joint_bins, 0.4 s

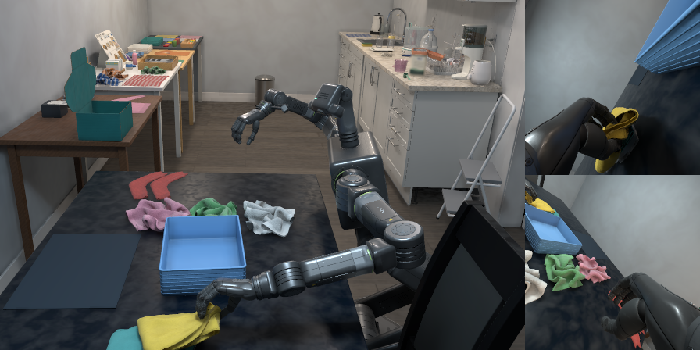R joints 115 83 -73 119 106 -58 0, 476 -270 984, 24 20 -95, 73 61 31, 31, tips 15 24 124, 21 70 125, 4 70 125, -13 71 122, -28 72 109. L joints 100 112 -99 100 128 -6 -62, 451 650 829, 55 33 -77, -83 18 -52, 16, tips 15 -33 124, 21 -64 125, 4 -63 125, -13 -59 122, -28 -60 110. Torso joints 132. Base. Camera 240 1707 1632, 7 -93 -37, -100 -9 2

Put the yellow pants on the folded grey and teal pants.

125 128 126 128 127 131 127 83 128 128 128 128 128 128 128 128 128 128 128 128 128 128 128 79 141 165 140 124 130 157 64 128 132 128 128 126 128 128 126 128 128 125 128 128 124 128 131 128 128 128
